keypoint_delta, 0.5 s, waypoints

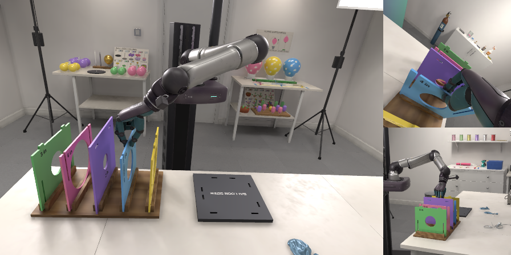R -168 332 620, -10 99 -1, -99 -10 -6, 0, tips 15 38 123, 22 51 126, 6 51 125, -10 40 61, -20 38 54. Base. Camera 1283, 3 40 92, 100 -8 0

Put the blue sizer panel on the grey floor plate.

R512318501501499499501499499t505533482i497482491m499485491r500500500l500500500
